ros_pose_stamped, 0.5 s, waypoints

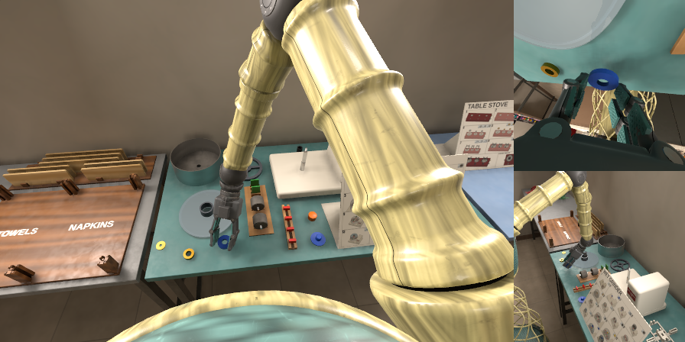R 497 59 909, -57 23 -79, -36 -93 0, 46. Base. Camera 129 -8 1614, 69 -8 -72, -12 -99 0
pose: {position: {x: 0.4970, y: 0.0591, z: 0.9095}, orientation: {x: -0.929, y: 0.172, z: 0.321, w: 0.062}}
gripper: {position: 0.0463}
base: {forward: 0.0000, left: 0.0000, turn_left: 0.000}

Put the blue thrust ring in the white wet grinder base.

pose: {position: {x: 0.6096, y: -0.0735, z: 0.9841}, orientation: {x: -0.923, y: 0.200, z: 0.321, w: 0.070}}
gripper: {position: 0.0418}
base: {forward: 0.0002, left: 0.0000, turn_left: 0.000}
